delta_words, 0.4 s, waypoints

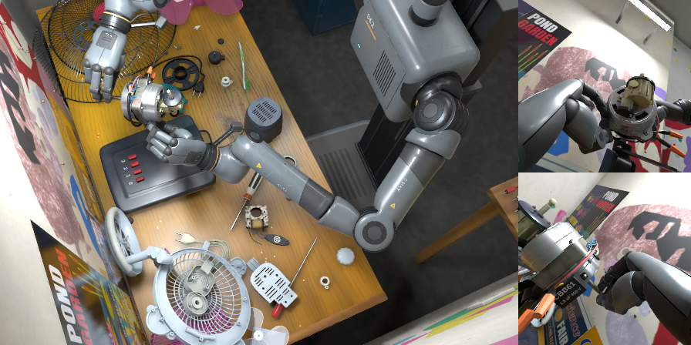R -297 984 583, -22 86 -46, -19 -50 -84, 2, tips 16 37 123, 24 56 125, 6 55 125, -14 43 56. L -204 1012 525, -82 -12 56, 33 70 63, 0, tips 18 -35 108, 24 -52 109, 6 -44 66, -13 -41 59. Base. Camera 1384, 3 93 38, 100 -4 0

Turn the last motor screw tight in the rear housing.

R down 1 tipleft 1 close 2t503517494i499489495m500495497r500500500 L away 2 tipaway 23 cw 2 tipright 1 open 3t500505500i501494500m500500500r500500501 B500500500
